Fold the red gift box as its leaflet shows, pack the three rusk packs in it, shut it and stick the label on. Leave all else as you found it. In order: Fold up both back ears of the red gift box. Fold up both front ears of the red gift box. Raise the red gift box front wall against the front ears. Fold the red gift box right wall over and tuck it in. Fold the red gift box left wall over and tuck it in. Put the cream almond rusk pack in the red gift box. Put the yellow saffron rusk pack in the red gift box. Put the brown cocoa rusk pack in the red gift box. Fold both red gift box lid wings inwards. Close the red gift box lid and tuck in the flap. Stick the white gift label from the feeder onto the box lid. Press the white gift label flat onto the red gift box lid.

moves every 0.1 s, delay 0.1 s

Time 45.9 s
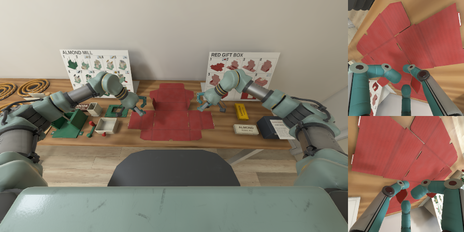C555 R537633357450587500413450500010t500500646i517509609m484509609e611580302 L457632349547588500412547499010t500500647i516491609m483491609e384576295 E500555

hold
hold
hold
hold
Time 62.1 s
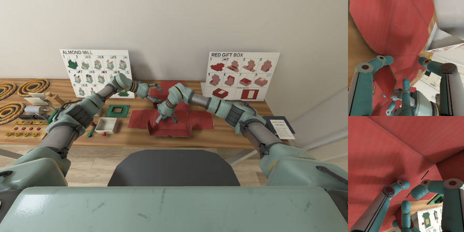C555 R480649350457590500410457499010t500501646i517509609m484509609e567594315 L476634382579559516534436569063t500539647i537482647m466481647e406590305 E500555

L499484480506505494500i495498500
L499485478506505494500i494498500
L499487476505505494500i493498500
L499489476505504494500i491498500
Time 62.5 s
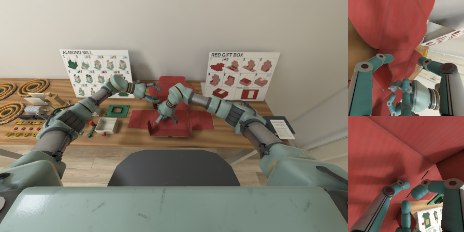C555 R480649349457590500410457499010t500500646i517509609m484509609e567594315 L475629376584552516533428561065t500539647i540484647m466481647e400592300 E500555

R505508498 L499491475504504495500i491497499
L500493475503503496500i491497499
L500496474502503497500i491496499
L500498474502503497500i492494499
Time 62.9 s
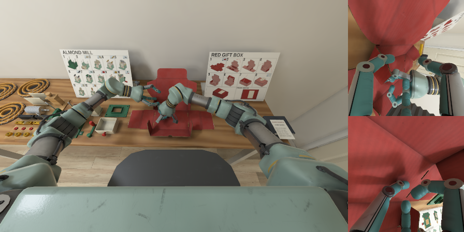C555 R480649350457590500410457499010t500500646i517509609m484509609e567594315 L474625368588546515532422554061t500539647i536486646m466481647e394594294 E500555

L499501474502504497500
L499503474502504497500i495491500
L499508475501503497500i496490501
Rt500475509 L500512477501503498500i498488501
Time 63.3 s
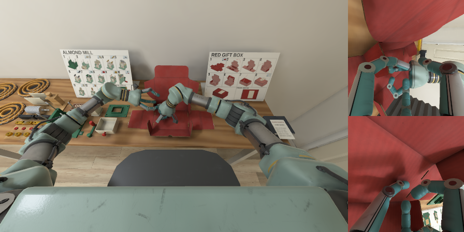C555 R480649350457590500410457499010t500500646i517509609m484509609e567594315 L474625360590542513531419549058t500539647i530486645m466481647e390596288 E500555

L501513483i500488501
L501510490i504488501
Li508488502
Rt500476510 L501504499499500500500i510489502
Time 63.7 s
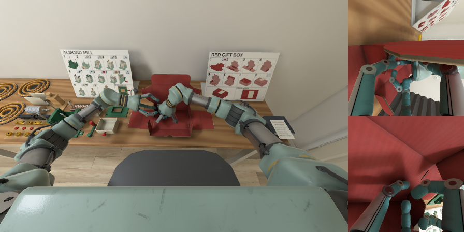C555 R480649350457590500410457499010t500500646i517509609m484509609e567594315 L474628355591541511531418548055t500539647i523482645m466481647e389598286 E500555

Li513488502
Li515488503
R508497498499501499500 Lt500498500i514489503m502501500
R514478499 L501505500i515489503
R519459495500502500500t500476508 Li516489503
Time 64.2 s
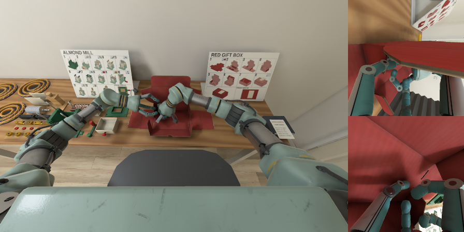C555 R481648350457590500410457499012t500497649i517509609m484509609e569593316 L474627355591541511531418548055t500538647i524481645m467481647e389598286 E500555

R520448487502501502500t500482505 L502505500i517489503
R515451471504500506500t500509497 L502505499i519489503
R510463455507499510500t500518494 L502506499i521489503
R506475443508498513500t500518494 L501506499i522489502
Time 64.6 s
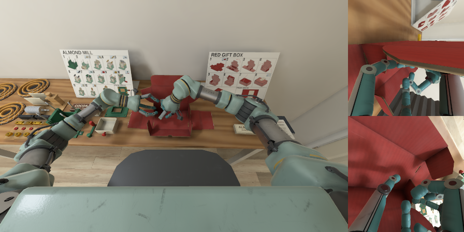C555 R486634346455589503411455499024t500478655i517509609m484509609e577588316 L474627354591541511531418548054t500537647i525482646m468482647e388598285 E500555

R504481438509498514500t500513494 Li522487502
R501490439509498514500 Li522486502
R496501441509498514500e521533467 Li522484502
R490518449508498513500
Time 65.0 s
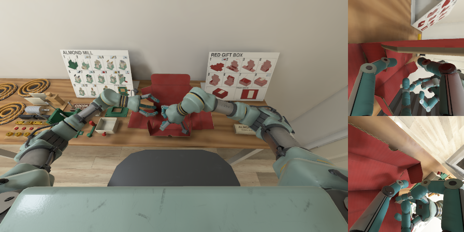C555 R487626324440579512420440491010t500499647i517509609m484509609e591598305 L474627354591541511531418548054t500537647i528486646m468482647e388598286 E500555

R483534461506499511500 Li523483501
R481545478503500508500e492549457 Li523482501
R482545495502500505500e488541463 Li523481501
R488534510e490524479 Li523481501
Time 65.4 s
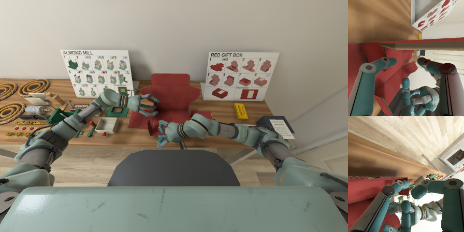C555 R481638312430570516429431486010t500500647i517509609m484509609e590614291 L474627355591541511531418547055t500537647i529485646m468482647e388598286 E500555

R494518519502500500500e492506498 Li524480500
R499502523501501497500e493492514 Li524480500
R500489522499500494500 Li525479500
R500482520495499494500
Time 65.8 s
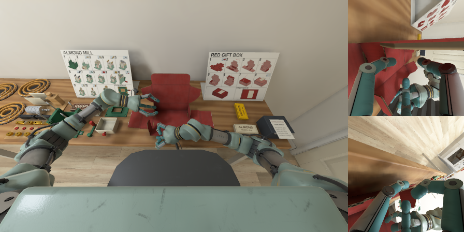C555 R479645317430569517429432485010t500500647i517509609m484509609e588615291 L474627355591541512531418547057t500537647i532484647m468482647e388598286 E500555

R500482521491497496500
R501485524488495499500 L499509498502502499500i519480500
R501488527486494500500 L498510495508506499500i518479500
R501490524488495501500 L497512493513510498500i516480500
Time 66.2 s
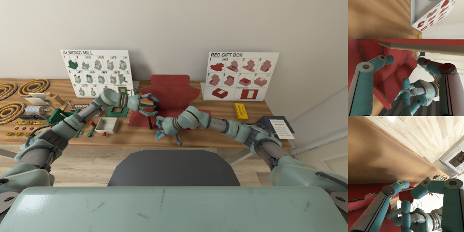C555 R479639324433574507425434490010t500500646i517509609m484509609e585606302 L474627355591540512531416544061t500537647i538484647m468482647e388598286 E500555

R500495516 L497512491515513498500i514480500
R499499508t500499501 L496512492516514497500i512480500
R499502504 L497512492516514497500i510480500
Rt500498501 L498512492516511498500i507481500
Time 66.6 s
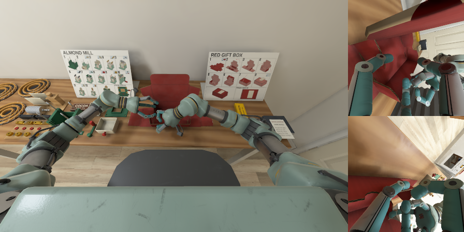C555 R479637329433575499426433493010t500501646i517509609m484509609e583604305 L472628353593536506534408521063t500537647i541483647m468482647e389600285 E500555

R500501503 L500511493515505499500i505482500
L501510495511501500500i503482500
L501510497506499501500i500483499
Li497485499m499494500
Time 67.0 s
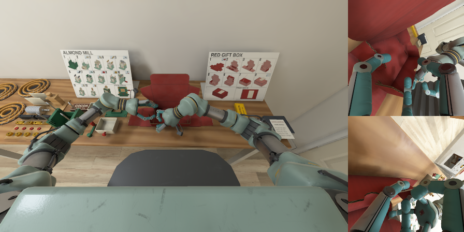C555 R479637330433575499426434493010t500501646i517509609m484509609e583604305 L472629351594534507534406501063t500537647i542478648m469489646e389602283 E500555

Rt500498501 Li495487499m498493500
Li494488500m498491501
Rt500497501 Li492488500m497489502
Li491489500m497488502
